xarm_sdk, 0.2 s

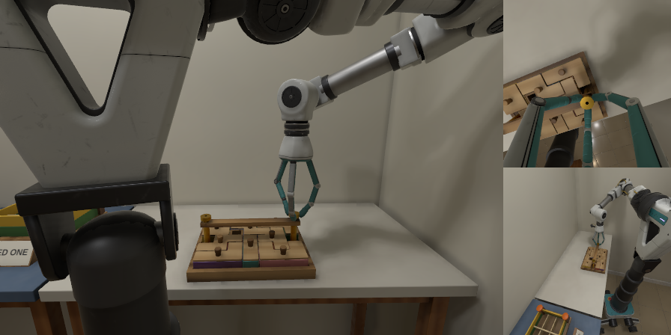R 232 -360 113, -1 0 -100, -92 -38 0, 21, tips 0 -17 199, 15 8 199, -14 10 199. Base. Camera -301 -80 382, 93 -29 -24, -30 -95 -1
arm.set_servo_cartesian([232.0, -360.3, 113.0, 179.7, 0.3, -67.6])
arm.set_gripper_position(104)
arm.move_thumb(0.0, -16.9, 198.9)
arm.move_index(15.5, 8.4, 198.8)
arm.move_middle(-13.7, 9.9, 199.1)
base.move(0.0, 0.0, 0.0)

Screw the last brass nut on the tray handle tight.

arm.set_servo_cartesian([231.5, -360.9, 112.9, 179.7, 0.3, -100.6])
arm.set_gripper_position(34)
arm.move_thumb(0.0, -6.1, 195.8)
arm.move_index(2.0, 1.3, 193.9)
arm.move_middle(-2.7, -2.2, 194.1)
base.move(0.0, -0.1, 0.0)
